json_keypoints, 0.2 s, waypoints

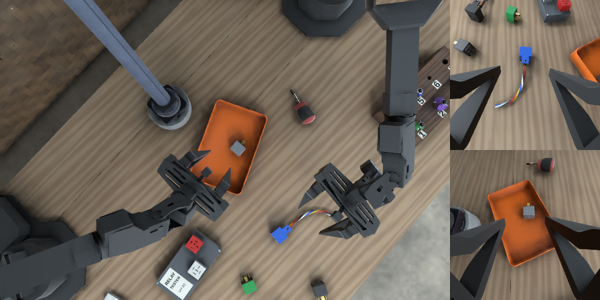R 181 -16 910, -7 70 -71, 100 8 -1, 54. L 403 53 901, -9 -66 -74, -100 9 3, 66. Camera 244 -32 1678, -9 6 -99, 70 72 -2
{"right": {"points": [189.8, -100.6, 995.2, 144.6, -19.1, 911.0, 218.4, -12.9, 909.9]}, "left": {"points": [413.4, 132.6, 990.0, 360.4, 57.0, 902.2, 445.9, 48.9, 899.5]}}

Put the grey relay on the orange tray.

{"right": {"points": [190.0, -101.4, 995.6, 144.9, -20.7, 910.6, 218.6, -14.2, 909.9]}, "left": {"points": [413.3, 132.7, 989.8, 360.4, 56.9, 902.1, 446.0, 48.9, 899.5]}}
